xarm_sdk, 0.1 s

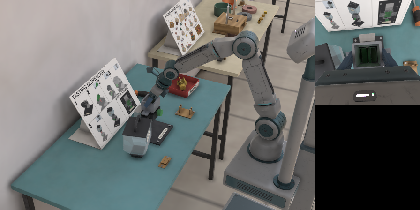R 623 107 949, 47 7 -88, 12 -99 -1, 71. Base. Camera -285 1510 2092, 43 -70 -57, -85 -53 0
arm.set_servo_cartesian([623.3, 107.1, 949.2, -179.2, -28.6, 6.5])
arm.set_gripper_position(552)
base.move(0.0, 0.0, 0.0)

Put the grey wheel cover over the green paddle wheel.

arm.set_servo_cartesian([623.1, 107.5, 941.9, -179.2, -28.6, 6.5])
arm.set_gripper_position(475)
